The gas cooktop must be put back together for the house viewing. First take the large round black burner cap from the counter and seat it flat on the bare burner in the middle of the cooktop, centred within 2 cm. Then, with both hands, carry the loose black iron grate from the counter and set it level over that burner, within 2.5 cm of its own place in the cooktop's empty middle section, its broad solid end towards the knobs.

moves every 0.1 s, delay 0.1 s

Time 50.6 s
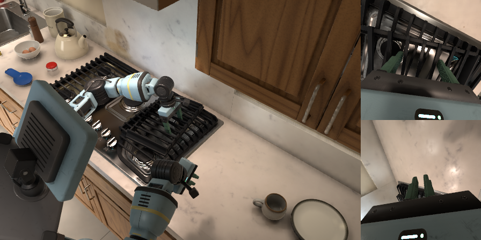C546 R512740411543581540450558435016e459714320 L493762496521597487447500415088e407728518

L467500521499501499500
L467499521
L467499520
L469500519
L473500517
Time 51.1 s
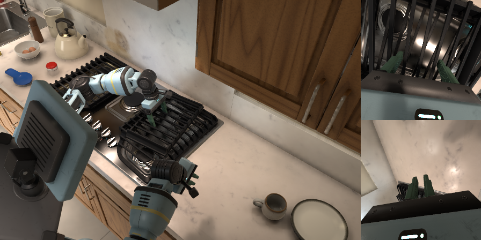C546 R512740411543581540451558435016e459714320 L474762508522597486447500415088e388730525

L480500512
L487500508
L494500504
hold
hold
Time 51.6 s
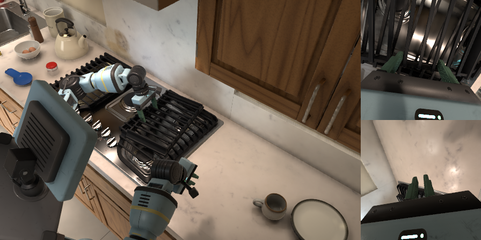C546 R512740411543581540451558435016e459714320 L465762514522597486447500415088e379731527

hold
hold
L501501500
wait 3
L499501502
L497502504
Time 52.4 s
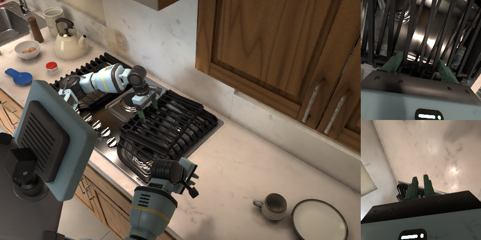C546 R512740411543581540451558435016e459714320 L465762514521597486446500416088e379731527

hold
L497502504500499500460
L497502504500499500460
L497502503500500501460
L498502503500500501460
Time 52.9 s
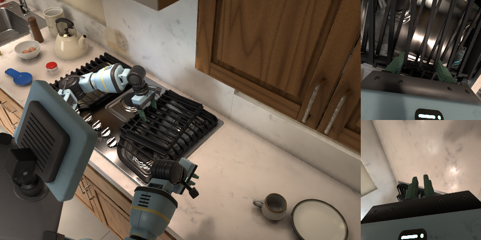C546 R512740411543581540451558435016e459714320 L465762514522596486447500415076e378732527

L498501503501500501490
L498497503502500503490
L498493503503500505490
L499488503503500506500
L498483503503500506500
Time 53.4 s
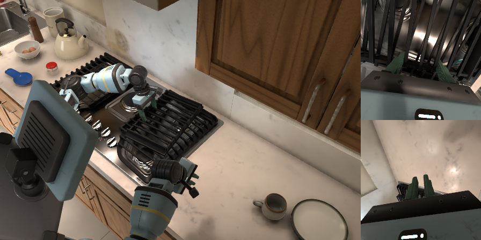C546 R512740411543581540450558435016e459714320 L464761515516598490446500416076e381731526

L494484507502501505500
L488487514501502503500
L482489520500502502500
L478486524500502502500
L478491525500501502500
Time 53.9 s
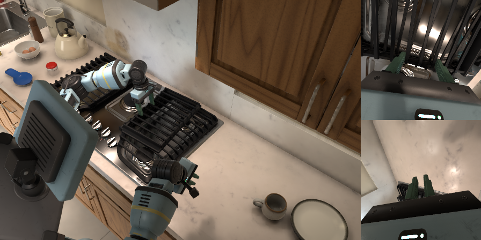C546 R512740411543581540450558435016e459714320 L459758522511599493442500418076e381730526

L480490526501502501500
L480498524501503501460
L486503517501502501460
L494502508500501501460
L499500501500500500460
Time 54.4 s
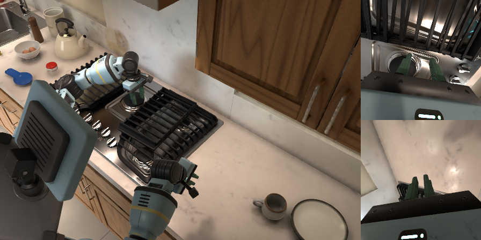C546 R512740411543581540451558435016e459714320 L450756533508599493439500420038e374731527

L500500499500500500469
hold
hold
L503497496504500497516
L505495491508499493500
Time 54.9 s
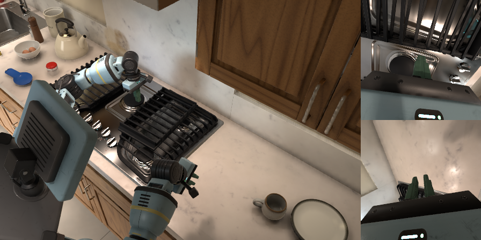C546 R512740411543581540450558435016e459714320 L450755532510599495439502421004e374731527

L506493488511499491500
L508493487513499489500
L508496487513499489500
L508498488512500490500
L507499488512500491500
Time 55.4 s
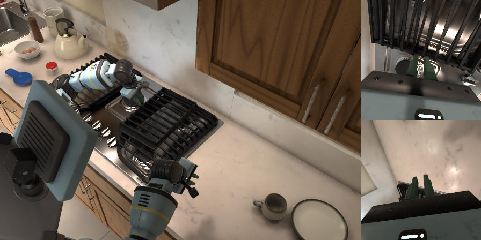C546 R512740411543581540451558435016e459714320 L454753525529594518444532424016e368732527

L507500488512499491500
L506500490510499492500
L504500492507500493500
L502500496504500496500
hold
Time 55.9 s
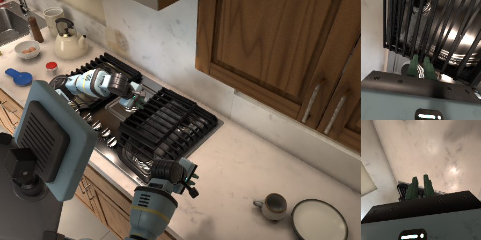C546 R512740411543581540451558435016e459714320 L457752521541585534451552430016e366732527

hold
hold
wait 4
L500503501
L501506501500501500500
L501508502
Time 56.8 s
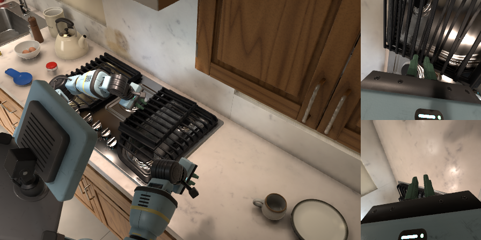C546 R512740411543581540451558435016e459714320 L457753521541585534451552430016e366732527

L502509503500501500500
L503509503
L503508503
L504508503
L504507504
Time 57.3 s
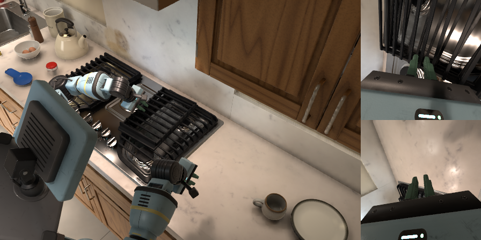C546 R512740411543581540451558435016e459714320 L459758522541585533450552431016e365733527

L503506503
L503506502
L503505502
L502504502
hold
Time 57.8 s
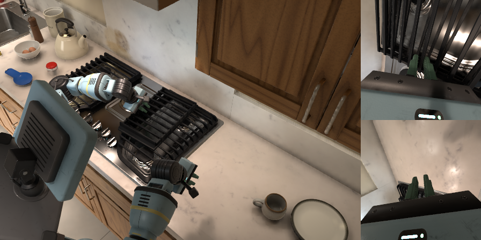C546 R512740411543581540451558435016e459714320 L461761524541585533450552431016e365733527

L500501500
L500501500500500500484
hold
L500500500
hold
hold
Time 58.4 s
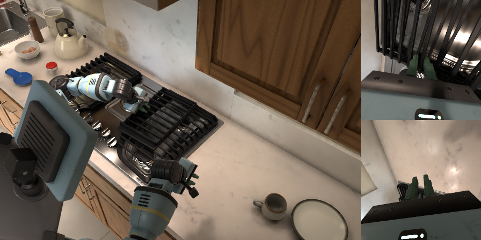C546 R512740411543581540451558435016e459714320 L461762524541585533450552431016e365733527

hold
hold
hold
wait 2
L501496500502500502500
L501493500503500504500
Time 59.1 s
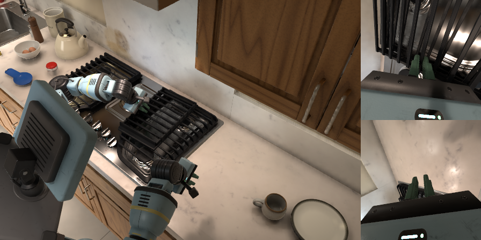C546 R512740411543581540451558435016e459714320 L460762524541585533450551430010e365733527

L499490502503501504500
L497487505503502503500
L491488512503503502500
L485491518503503500500
L481493521
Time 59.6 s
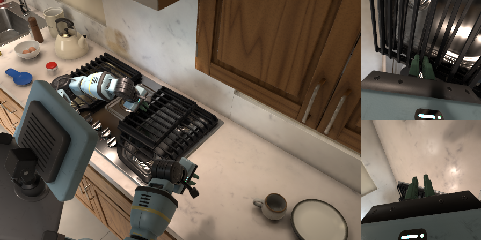C546 R512740411543581540450558435016e459714320 L459760525535587535445549432010e367733527

L479494520501502500500
L480493520501502500500
L481493520503502499500e479504498
L480494520502502499500e481506497
L479495520501502500500e480504496
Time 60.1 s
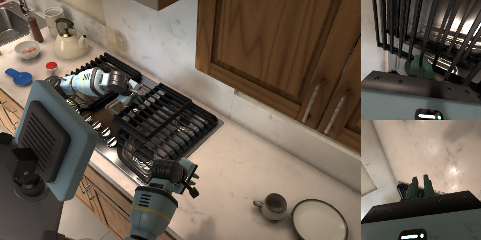C546 R512740411543581540450558435016e459714320 L450759536538586534443551435010e354734526

L478495523
L478495522502501501500
L477495522502501501500
L478495521502501501500
L480495520502502500500
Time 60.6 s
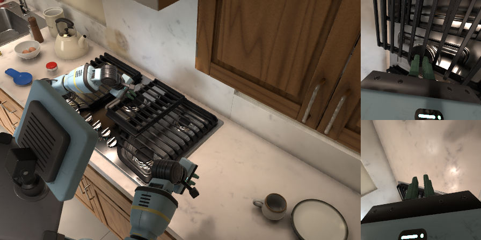C546 R512740411543581540450558435016e459714320 L442760545538586533441550436010e346735524

L480495519
L480495518
L481495517
L481496516501500499500
L483497514500500498500
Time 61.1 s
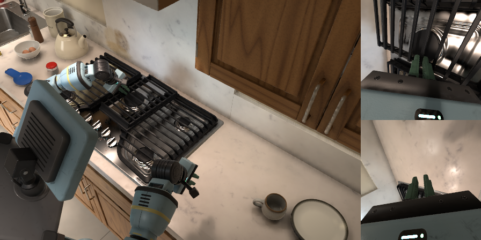C546 R512740411543581540450558435016e459714320 L433760554538586532440550438010e339736521

L487501510498500497500e488507495
L492502505497500495500
L495502502497500494500
L496501501498500495500
L497499500
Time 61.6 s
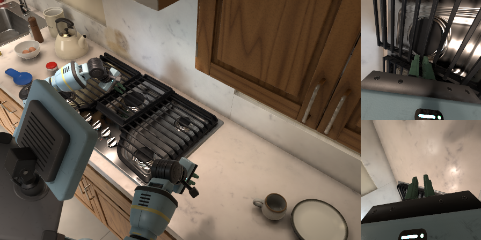C546 R512740411543581540450558435016e459714320 L428763559544586527443550435010e333738519

hold
L499494500501500499500
hold
hold
L497494499
L495495499501499498500
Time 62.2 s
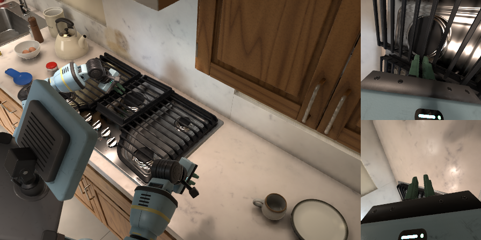C546 R512740411543581540450558435016e459714320 L427764559545585526444550434010e332739518

L494496499500498498500
L494496499500498498500
L496498499499499497500
L497500500498500496500
L497501500498500496500
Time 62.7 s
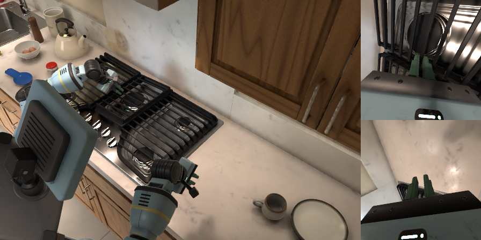C546 R512740411543581540450558435016e459714320 L425765559547585526447550431010e330740517

L497501499498499496500
L499504499498499497500
L500510500498500498516
hold
hold
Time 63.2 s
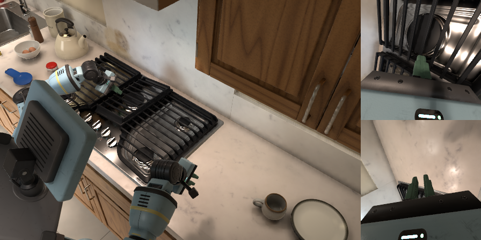C546 R511740411543581540451558435016e459714320 L424767559552582523451551429000e327741515

hold
L501503500
L498497499
L496492497
L500487492
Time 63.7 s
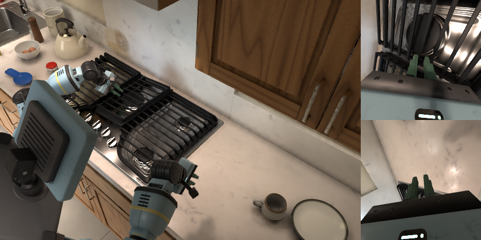C546 R512740411543581540450558435016e459714320 L424767559552582523451551429016e327741515

L507486487e506499503
L518488481500500501500e511499507
L526489477e517495509
L528491475501500501500e522493511
L528491475501500501500
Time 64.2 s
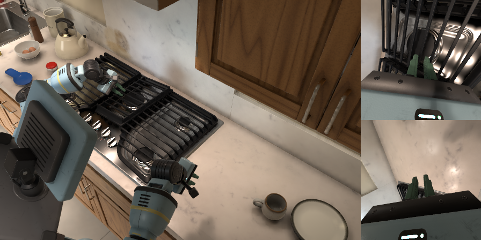C546 R512740411543581540451558435016e459714320 L430760551551583523451550429016e331740518

L527493476
L527494477500500501500
L526494478501500501500
L524495479
L518496484
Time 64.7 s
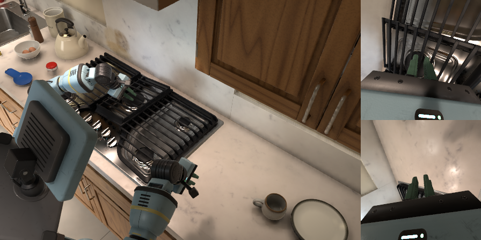C546 R512740411543581540451558435016e459714320 L445756538550583524450551430016e344736523

L512497489500500501500
hold
L502500499
hold
hold
